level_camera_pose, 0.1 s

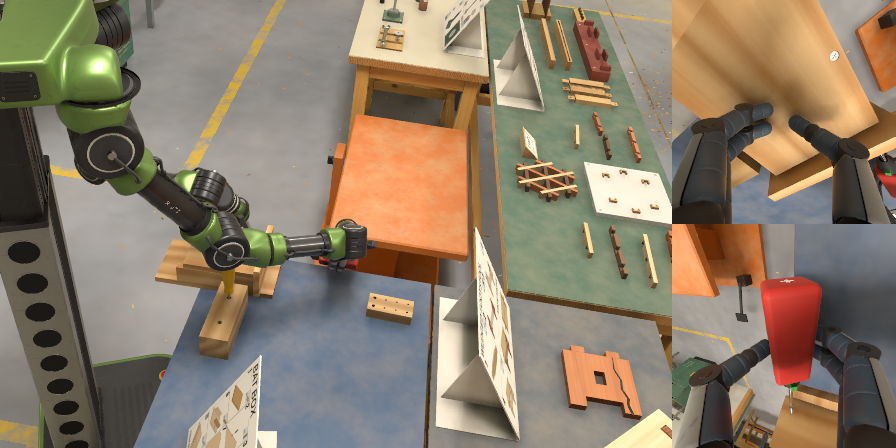R 121 1277 1401, -13 93 36, -9 35 -93, 35, tips 0 -21 140, 12 31 148, -12 31 148. L -161 1234 1357, 0 100 -1, 78 1 62, 16, tips 0 14 141, 12 -20 143, -12 -20 143. Base. Camera 2108, 6 64 77, 100 -9 0
R530819600487593536491535407035t500500500i500500500m500500500 L460808589500600499578501562016t500500500i500500500m500500500 B500500500

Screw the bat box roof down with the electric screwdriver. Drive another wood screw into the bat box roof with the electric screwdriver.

R531819600487593535491535407020t500530483i500470490m500469489 L460813590500600500578500563032t500511504i500496504m500497504
